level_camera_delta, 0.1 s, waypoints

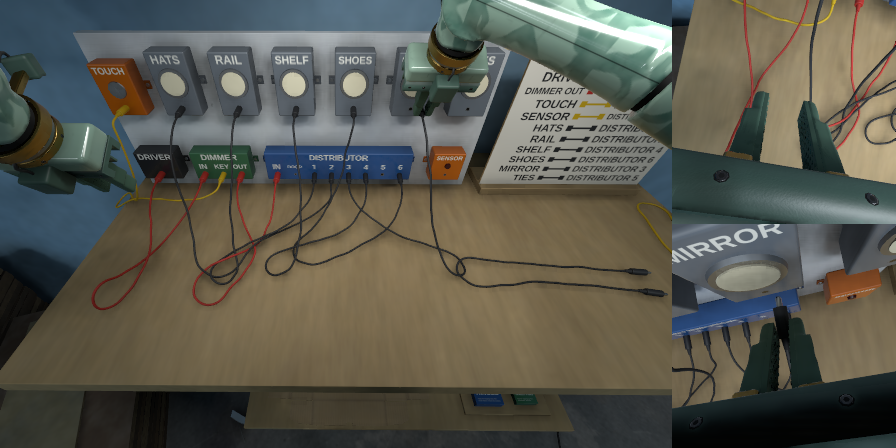R 156 235 527, -1 85 53, 100 2 -1, 10. L -319 266 349, -1 85 52, 100 1 0, 27. Base. Head 0 45. Camera 469, 0 71 71, 100 0 0

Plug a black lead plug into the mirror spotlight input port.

R493507501497498500490 L500500500500500500500 B500500500
